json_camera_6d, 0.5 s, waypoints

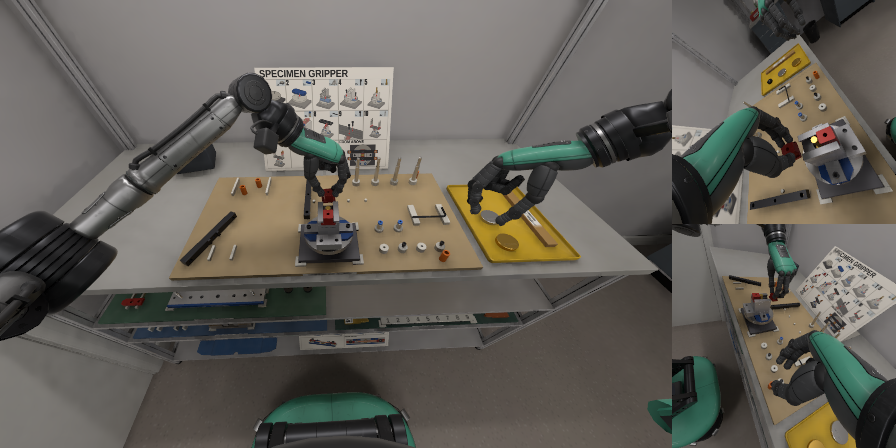R 264 -21 384, -23 81 53, -74 -50 45, 25, tips 15 26 124, 24 67 125, 6 67 126, -10 40 66, -21 39 60. L -17 -74 484, 4 66 75, -98 17 -10, 14, tips 15 -32 124, 24 -61 125, 6 -62 125, -10 -43 56, -22 -42 51. Base. Head -3 40. Camera 455, 1 -67 -75
{"right": {"position": [0.264, -0.021, 0.384], "rotation": [-0.634, 0.289, -0.717, -0.737, -0.505, 0.449], "gripper": 0.025, "thumb": [0.015, 0.026, 0.124], "index": [0.024, 0.067, 0.125], "middle": [0.006, 0.067, 0.126], "ring": [-0.010, 0.040, 0.066], "little": [-0.021, 0.039, 0.060]}, "left": {"position": [-0.017, -0.074, 0.484], "rotation": [0.195, 0.729, -0.656, -0.980, 0.174, -0.097], "gripper": 0.014, "thumb": [0.015, -0.032, 0.124], "index": [0.024, -0.061, 0.125], "middle": [0.006, -0.062, 0.125], "ring": [-0.010, -0.043, 0.056], "little": [-0.022, -0.042, 0.051]}, "base": [0.000, 0.000, 0.000], "head": [-0.052, 0.696]}

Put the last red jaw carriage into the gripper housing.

{"right": {"position": [0.264, -0.021, 0.384], "rotation": [-0.634, 0.289, -0.717, -0.737, -0.505, 0.449], "gripper": 0.025, "thumb": [0.014, 0.026, 0.124], "index": [0.024, 0.067, 0.125], "middle": [0.006, 0.066, 0.126], "ring": [-0.010, 0.040, 0.066], "little": [-0.022, 0.039, 0.059]}, "left": {"position": [-0.017, -0.072, 0.483], "rotation": [0.177, 0.731, -0.659, -0.983, 0.161, -0.086], "gripper": 0.000, "thumb": [0.018, -0.056, 0.115], "index": [0.022, -0.049, 0.122], "middle": [0.005, -0.052, 0.121], "ring": [-0.010, -0.043, 0.055], "little": [-0.021, -0.042, 0.051]}, "base": [0.000, 0.000, 0.000], "head": [-0.052, 0.695]}
